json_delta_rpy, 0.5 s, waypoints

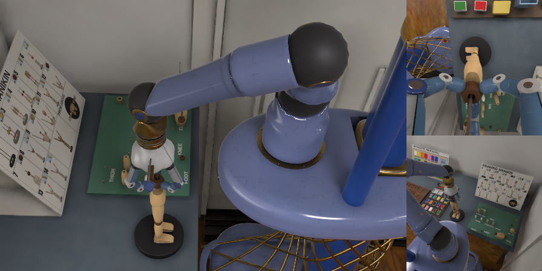R 371 124 228, -3 -1 -100, 86 -51 -2, 25, tips 0 -23 132, 16 8 132, -18 9 132. Base. Camera 315 808 1160, -4 -66 -75, -100 1 5

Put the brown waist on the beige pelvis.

{"arm": {"position": {"x": 0.0, "y": 0.2, "z": -1.0}, "rotation": {"roll": 0.0, "pitch": -0.2, "yaw": 0.0}, "grip": 0.19, "thumb": {"thumb_x": 0.0, "thumb_y": -1.0, "thumb_z": 0.0}, "index": {"index_x": 1.6, "index_y": 0.6, "index_z": 0.3}, "middle": {"middle_x": -1.3, "middle_y": 0.5, "middle_z": 0.1}}, "base": {"forward": 0.3, "left": -0.1, "turn_left": 0.0}}
